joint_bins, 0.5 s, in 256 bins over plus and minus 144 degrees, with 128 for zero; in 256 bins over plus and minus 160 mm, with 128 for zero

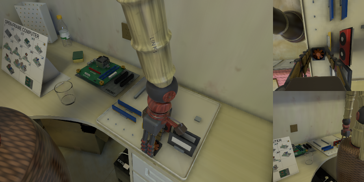R joints 52 25 46 93 0 17 -120, 324 -373 816, -1 1 -100, 93 -37 -1, 62. Torso joints 313. Base. Camera -2 -407 1379, 70 21 -68, 29 -96 0

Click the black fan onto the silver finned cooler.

128 128 128 128 129 128 127 38 128 128 128 128
